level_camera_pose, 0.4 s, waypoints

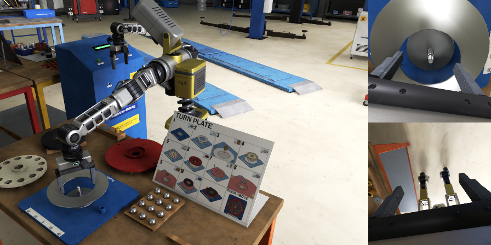R -369 536 1812, 0 100 0, 46 0 89, 110. L -377 723 921, 0 100 1, -87 0 -50, 100. Base. Camera 793, 1 45 89, 100 -1 0
R408634703500600500546500589110 L406681480500600501413500450100 B500500500

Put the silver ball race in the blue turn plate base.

L406686481500600500413500450110
